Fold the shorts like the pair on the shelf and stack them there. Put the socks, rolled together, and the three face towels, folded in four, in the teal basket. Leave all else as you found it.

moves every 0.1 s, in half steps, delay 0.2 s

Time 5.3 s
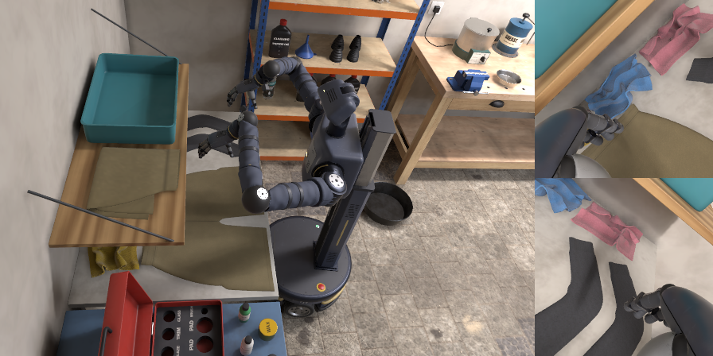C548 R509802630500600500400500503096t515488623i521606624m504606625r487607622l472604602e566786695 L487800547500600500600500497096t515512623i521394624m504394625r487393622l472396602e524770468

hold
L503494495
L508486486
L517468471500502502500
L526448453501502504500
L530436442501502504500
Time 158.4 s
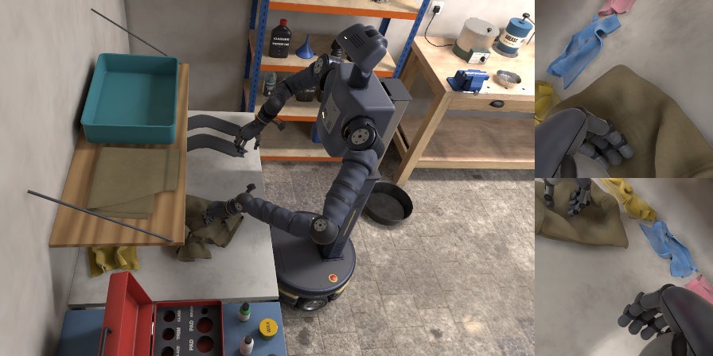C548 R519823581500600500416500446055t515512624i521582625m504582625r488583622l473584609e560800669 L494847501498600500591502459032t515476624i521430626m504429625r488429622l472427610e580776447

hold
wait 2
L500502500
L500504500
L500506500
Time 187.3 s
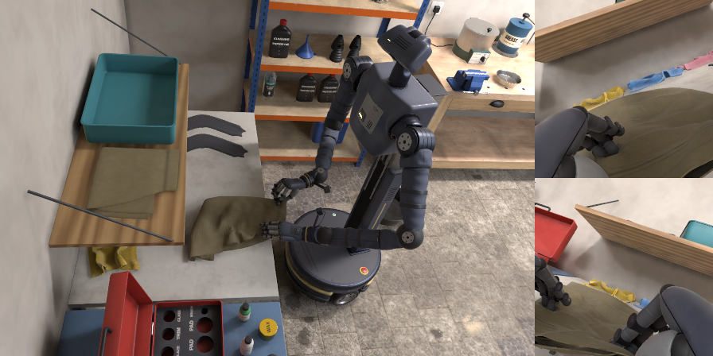C548 R556847531446567449430431484001t515534625i522550626m504550625r488547622l473567609e618821637 L550854499443576531581557509068t515491624i521398625m504418625r488412622l472398603e664796464

Lt500497500m500505500
Lt500497500m500505500r500505500
Lt500497500m500505500r500505500
Lt500497500m500506500r500505500
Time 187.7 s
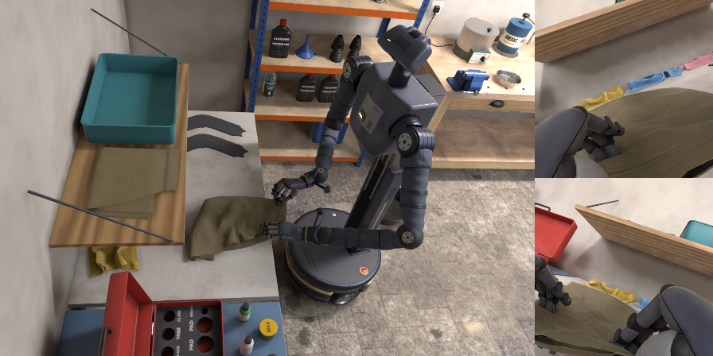C548 R556847531446567449430431484001t515534625i522550626m504550625r488547622l473567609e618821637 L550854499443576531581557509062t515488624i521398625m504425626r488419622l472398603e664796464

Lt500497500m500506500r500505500
Lt500497500m500506500r500505500
L502502500t500502500m500507499r500506500
Lm500507499r500506500
Lt500502500m500503499r500502500l500501500
Lt501488499i500504501m500505498r500494499
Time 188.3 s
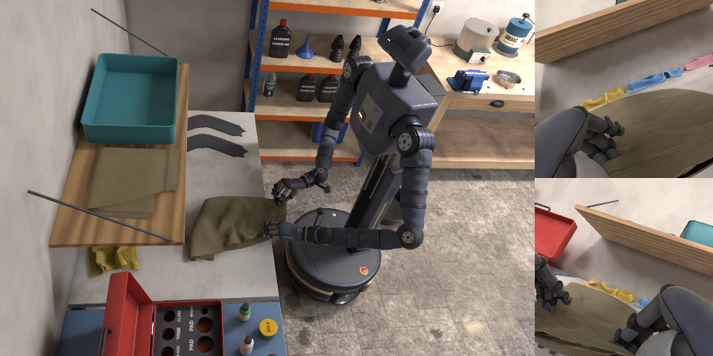C548 R556847531445567449430431484001t515534625i522550626m504550625r488547622l473567609e618821637 L550854499443576531581558509059t515488624i521398625m504429626r488425622l472398603e664796463

Lt502473496i500512503m500508497l500502501
Lt503464490i500518503m500511496l500503502
Lt502471490i500516501m500513496r499500500l500503502
Lt501482493i500513499m500515496r500504500
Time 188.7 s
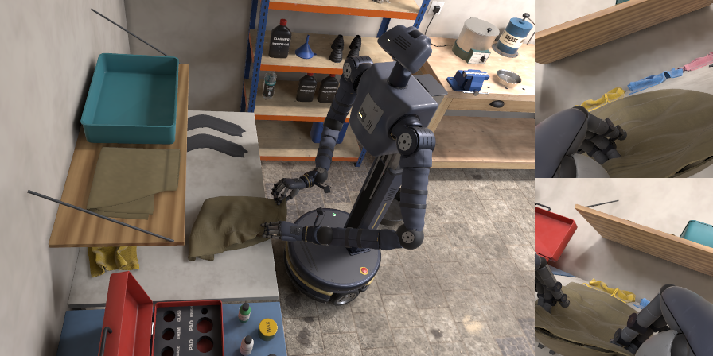C548 R556847531445567449430431484001t515534625i522550626m504550625r488547622l473567609e618821637 L550854499443576531581558509031t517466621i521410628m504431625r488420621l473402606e664796463

L502504502t500492498i500508498m501514497r500506500
L504502501t500495499i500505498m501515496r500506500l500502501
Lt501487496i500512496m501524495r500512500l500503501
L504504501t501486495r500512500
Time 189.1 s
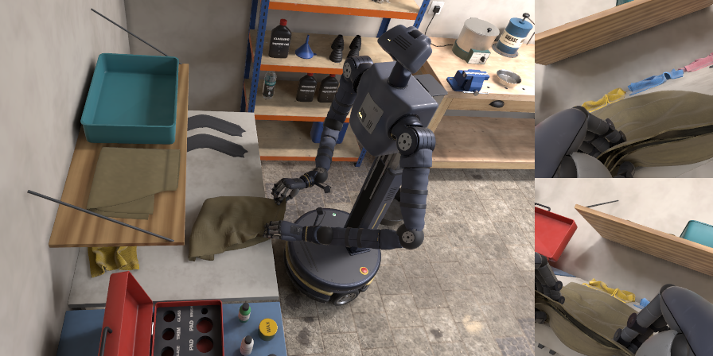C548 R556847531446567449430431484001t515534625i522550626m504550625r488547622l473567609e618821637 L550853499442575531581558509007t518452617i520424627m504435625r488424621l473406608e664796463

L504504501r500510500
L506508501t500486494i500506498m501522492r500508500l500504501
L506508501t500486493i500507498m501522491
L506508501t500485492m503522491r500505500
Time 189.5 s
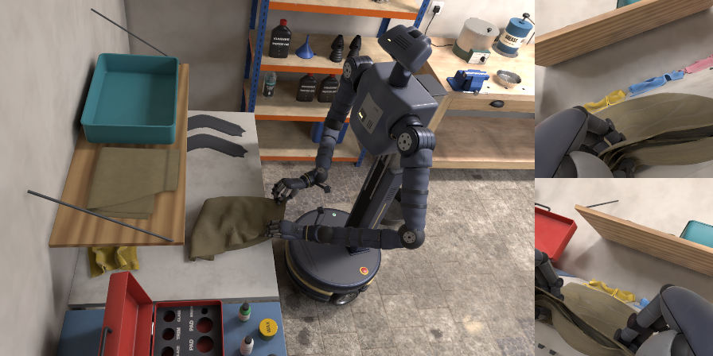C548 R556847531446567449430431484001t515534625i522550626m504550625r488547622l473567609e618821637 L550852499442575531581559509000t519449618i520430625m503440628r488435622l473410609e665796463

L506508499t500484492i500508498m503522491r500505500l500502501
L506506501
Lt500483491i500509498r500504499l500501500
L506508499l500499500
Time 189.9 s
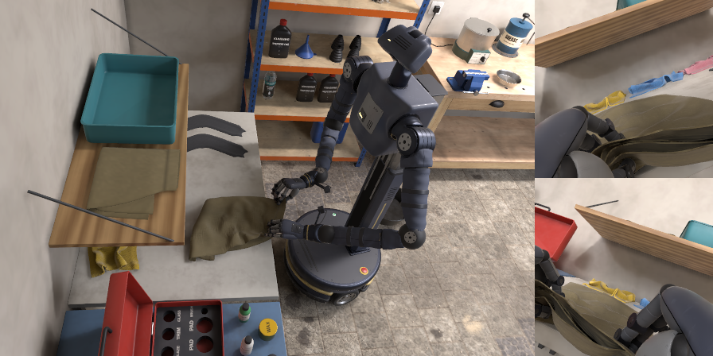C548 R556847531446567449430431484001t515534625i522550626m504550625r488547622l473567609e618821637 L550851499442575531581558509000t519448619i520431624m501444629r487440623l472413610e666796463

L506506499t500483490i500510497
L506506501l500499500
L506506501l501500500
L504504499l501499500
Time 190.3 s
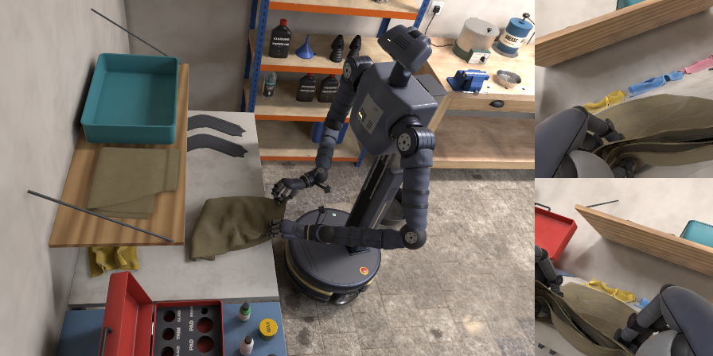C548 R556847531446567449430431484001t515534625i522550626m504550625r488547622l473567609e618821637 L551851499442576531581558509000t519448619i520431624m502444629r487441622l472412610e667796463

L504504499r501503500
L506502499t500482490
hold
L504502501r500503499
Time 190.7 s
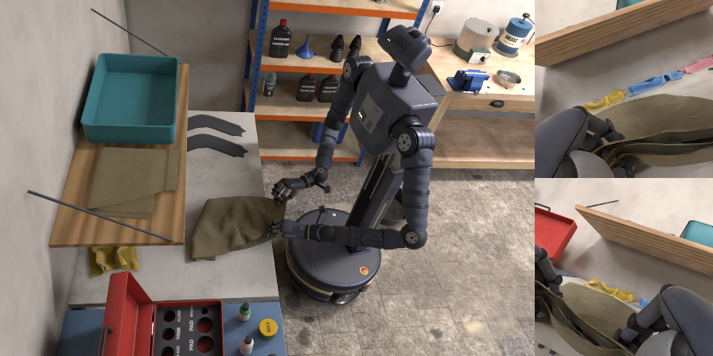C548 R556847531446567449430431484001t515534625i522550626m504550625r488547622l473567609e618821637 L552851499443576531581558509000t519448619i520431624m502445629r488442623l472413610e667796463

L504502501
L504500501
L504500499
L504500499
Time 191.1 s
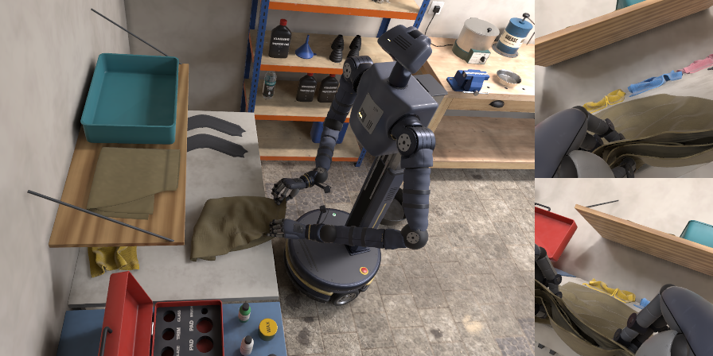C548 R556847531446567449430431484001t515534625i522550626m504550625r488547622l473567609e618821637 L552851500443576531581558509000t520448619i520430624m502445629r487442622l473413610e668796464

L504498499
L504498499i501511497
L504498499
L504498499
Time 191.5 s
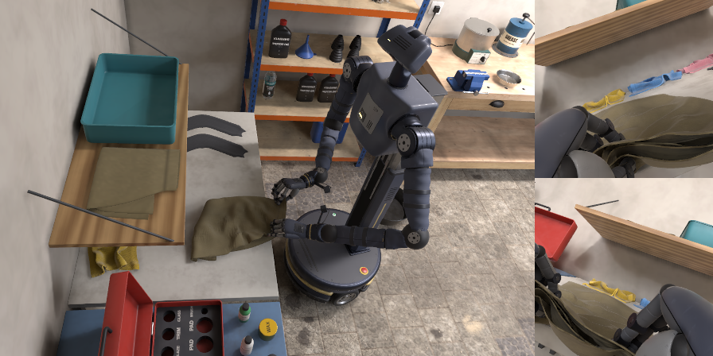C548 R556847531446567449430431484001t515534625i522550626m504550625r488547622l473567609e618821637 L553850499443576531581557509000t520447619i520430624m502446629r487443622l473413610e669796464

L504498501
hold
L502498502
L504496499
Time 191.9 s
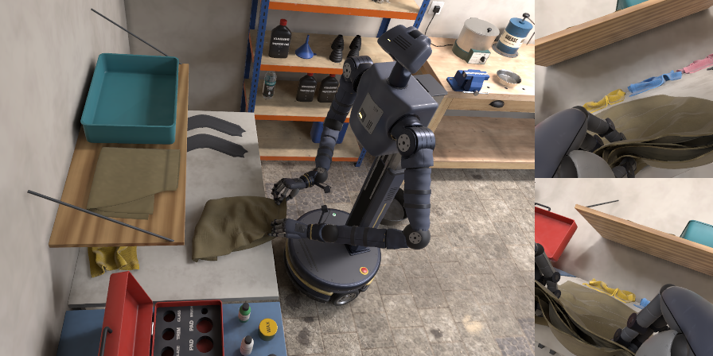C548 R556847531446567449430431484001t515534625i522550626m504550625r488547622l473567609e618821637 L554850500443576531581557509000t521447619i521430624m502446628r488444622l473413610e670796464

hold
L504498499
L504498501
L504498501
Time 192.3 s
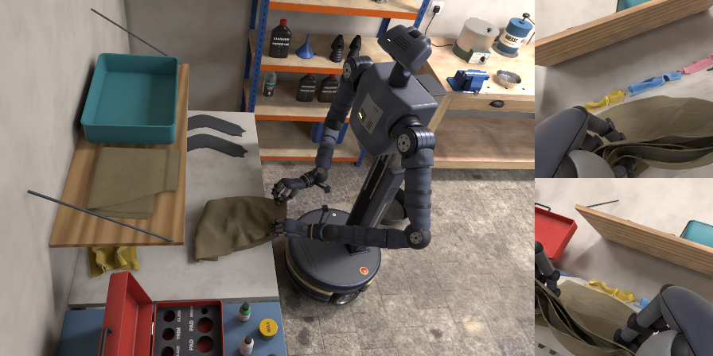C548 R556847531446567449430431484001t515534625i522550626m504550625r488547622l473567609e618821637 L555849500443576531581557509000t521447619i521430625m502447628r488444622l473413610e670795464

L504498501
L504498499
L504498499
L504498501
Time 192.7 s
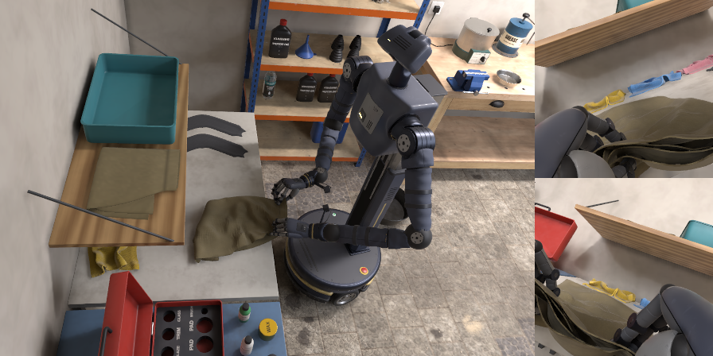C548 R556847531446567449430431484001t515534625i522550626m504550625r488547622l473567609e618821637 L555849500443576531581557509000t521447619i521430625m502447628r488444622l473413610e671795464

hold
hold
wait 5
R496492499500504498500 L500490498
R491482497499506496500 L497478496498500502500
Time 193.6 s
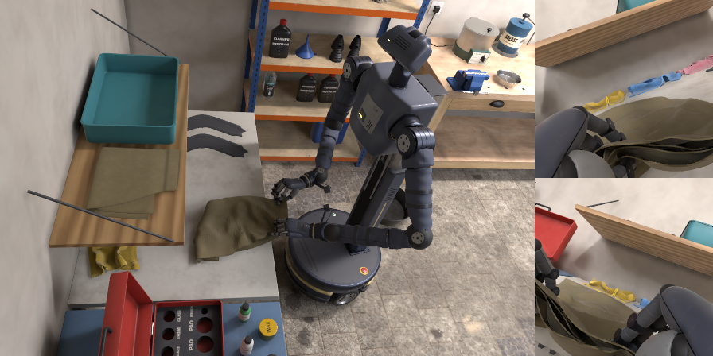C548 R556847531446567449430431484001t515534625i522550626m504550625r488547622l473567609e618821637 L556849500443576531581557509000t521447619i521430625m502448628r488444622l473413610e672795464

R483466497502510489500 L493460495499500506500
R473452497503514485500 L486444492499498508500
R469444497502512489500e495500472 L482438493
R467444498501508494500e482500481 L479436494501500504500
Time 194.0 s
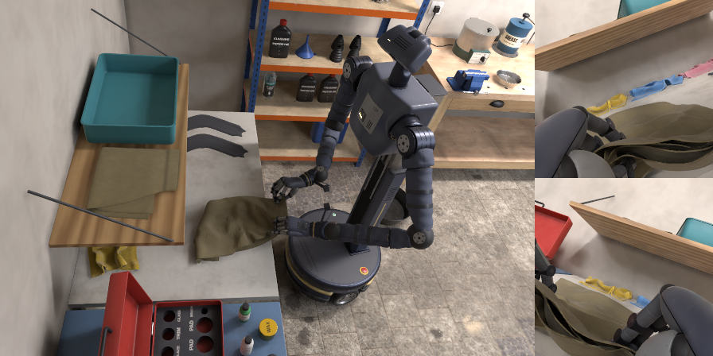C548 R553842530447570453425435488001t515534625i522550625m504550625r488547622l473567609e620821633 L554843499441574531580560509000t521446619i521429625m502449627r488444622l473413610e673794463

R465444498 L474436492500500502500
R465444498 L473438495
R467442500 L472440493
R467442500t502521493i498488495m501494497 L470442493
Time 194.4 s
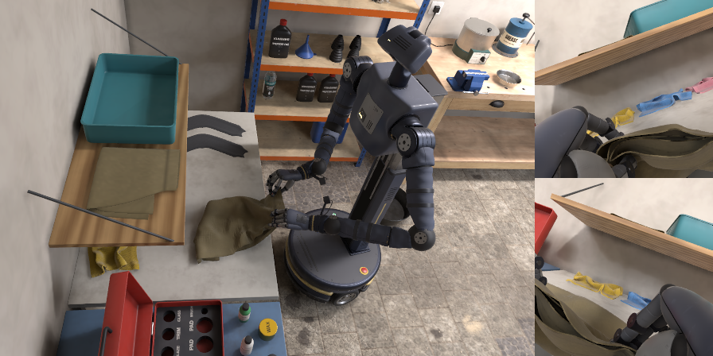C548 R546830530447573456422438491001t515534625i522550625m504550625r488547622l473567609e616821629 L549829498439573530578562509000t522446618i521429625m503452626r488444622l473413610e666784454

R465440500 L466440494
R465440498t502524491i498486494m501493497l500499500e457492485 L464440494m502510494
R467440498t503527489i498484493m500491496e436486493 L467440496r500501500
R469442499t503530487i498482492e434484494 L467440496
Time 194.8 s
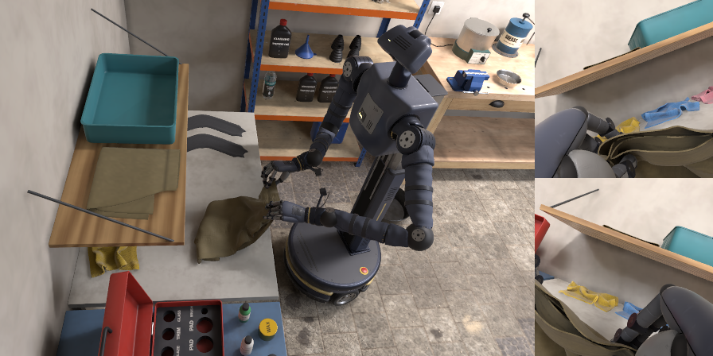C548 R539817529447573456422438491001t515534625i521550625m504550626r488547622l473567609e609820626 L543817496439573530578561509000t522446618i521429625m503454625r488444622l473413610e659775449

R469440499t503527489i498484493l500499500e447484487 L469438495
R471440499t501521493i498488495m502494497e445480488 L473436497
R475438498i498488495m502494497e435476491 L475436494
R475440498t502525491i498486494m502493497l500499500e441474488 L475436494
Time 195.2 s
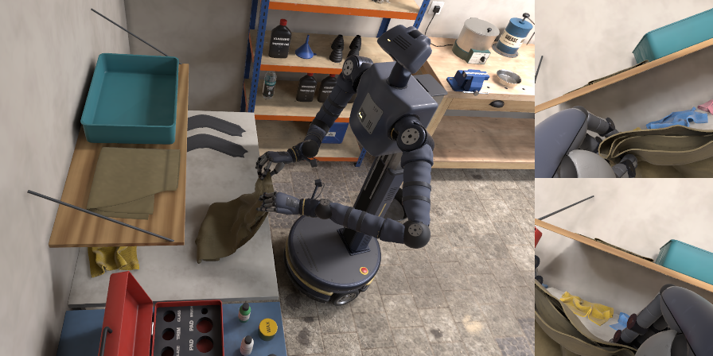C548 R531803528447573456422438491000t515534625i522549625m503549626r488547622l473566609e596816623 L535803496439573530578561509000t523446618i521429625m504454625r488445622l473413610e652766445

R475438498t501520493i497489495m501494497e437468489 L475436496
R476436500t502524491i499487494m501493496e439466489 L475436498
R476436500t503527490i501485494m501492496l500499500e443466488 L477436498
R477436498t502526490i497487494e439460489 L477434498
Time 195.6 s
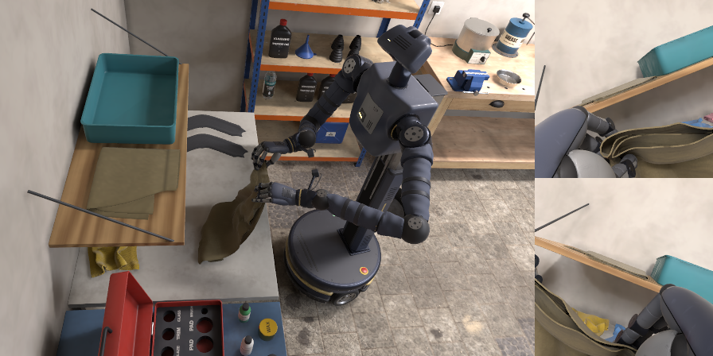C548 R526791528447573456422438491000t515533625i520549625m504549626r488547622l472565609e582810621 L530791495439573530578561509000t523446618i521429625m504454625r488445622l473413610e647757444

R479436498t501521493i496491496m500494497e445458488 L479434496
R480438500t502522492i500488495m500494497l500499500e458466483 L479436498
R486452501t502520493i499489495e469472487 L486452499
R492470501t502524491i498487494m501493496e475478496 L492470499
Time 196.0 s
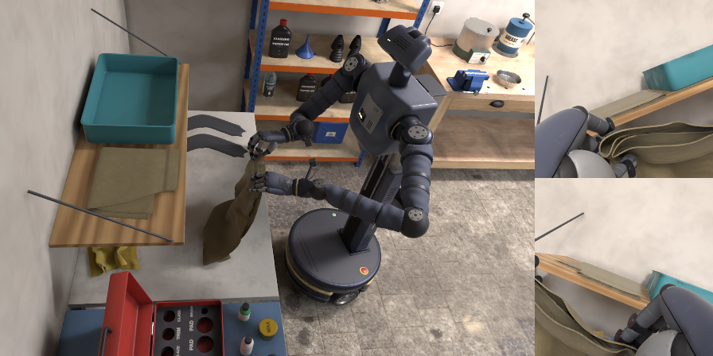C548 R521778527447573456422438491000t515534625i521549625m504549626r488547622l472564609e571802618 L525778494439573530578561509000t523445618i521429625m504454625r488445622l473413610e642747443

R498486500t501520493i496489496m501494497e486486501 L498484498
Rl500499500
hold
hold
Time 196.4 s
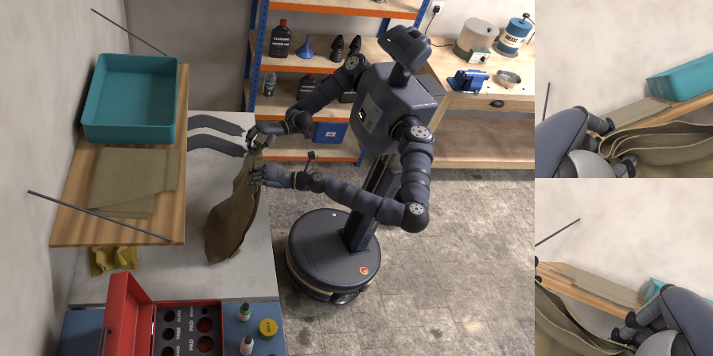C548 R520772527447573456422438491000t516534625i523549625m504549626r488547622l472563609e568799618 L523772494439573530578561509000t523445618i521429625m504455625r488445622l473413610e641744443

hold
Rl500499500
R500496502 L500494500
R500486502e500488500 L500486500e500484500
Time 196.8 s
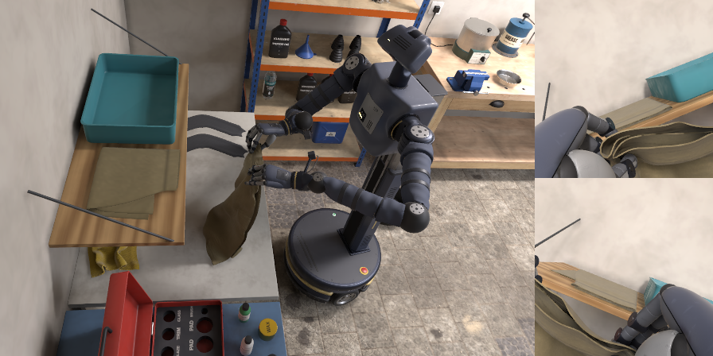C548 R520772527447573456422438491000t515534625i521550626m504548626r488547622l472563609e568799618 L523772494439573530578561509000t523445618i521429625m504455624r488445622l473413610e642744443

R500474500t502521493i499487495m500494497l501499500e500474500 L502474500e500472500
R502462500t502525490i499485493m500493496e500462500 L502460500e502462500
R502454502t502522492i499486494e500458498 L502452502e502456500
R502448502t502520493i500488495m501494497e497454496 L502444502e500452500
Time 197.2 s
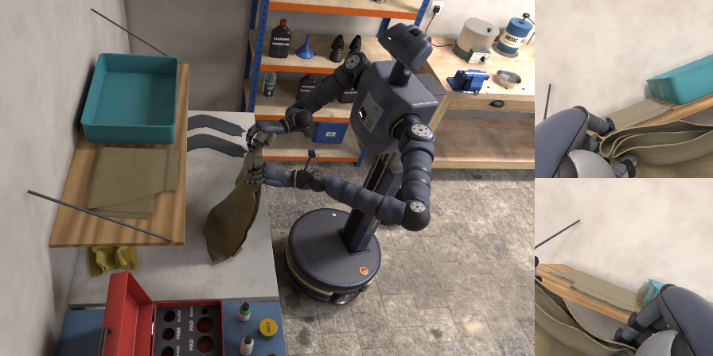C548 R519768527447573456422438491000t515534625i521550626m504548626r488547622l472561609e568794617 L523769494439573530578561509000t523445618i521429625m504455624r488445622l473413610e641739443

R500450502t502521493i500487495e497454496 L502448500e502452500
R500454502t500520493i496488495e500456498 L500454500e500456500
R502458502e500458500 L500458500e500458500
R502458500i499488495e500458500 L502456500e500458500
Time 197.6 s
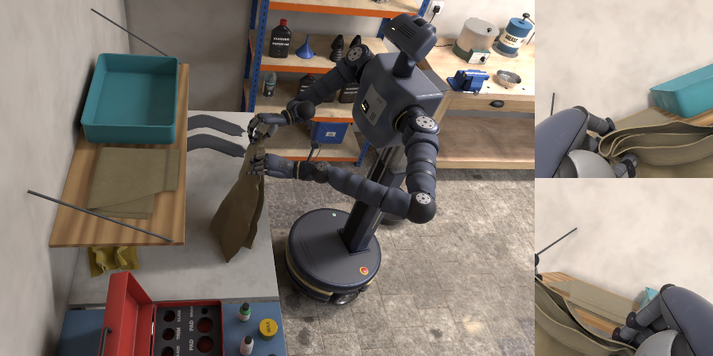C548 R520758527447573456422438491000t516535625i522550626m503548626r488547622l473561609e568784617 L523758494439573530578561509000t523445618i521429625m504455624r488445622l473413610e641729443

R500458502e500458500 L502456500e502458500
R500460502e500460500 L502458500e500460500
R500460502e500460500 L500458500e500462500
R500460500e500460500 L500458500e500460500
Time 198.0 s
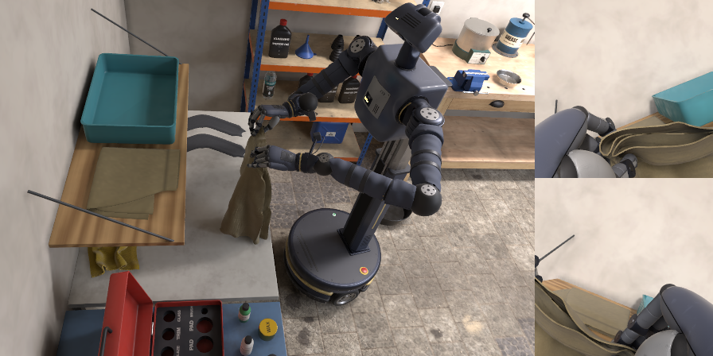C548 R520749527447573456422438491000t516534625i521549625m504548626r488547622l473561609e568776617 L523749494439573530578561509000t523445618i521429625m504456624r488445622l473413610e641720443

R500460500e500460500 L500458500e500460500
R502462502e500462502 L502460500e502462500
R502462502e500462502 L502460500e502462500
R502462502e500460500 L502460500e502462500
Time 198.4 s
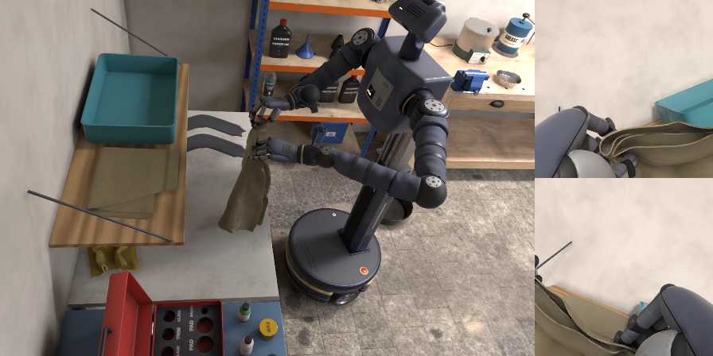C548 R519740527447573456422438491000t516534625i521549625m504548626r488547622l473561609e567767617 L523740494439573530578561509000t523445618i521429625m504456624r488445622l473413610e641711443

R500460502e500460500 L502460500e500462500
R500464502e502462502 L502464500e500464500
R500474502e505468505 L502474500e500472500
Re503482506 L500486500
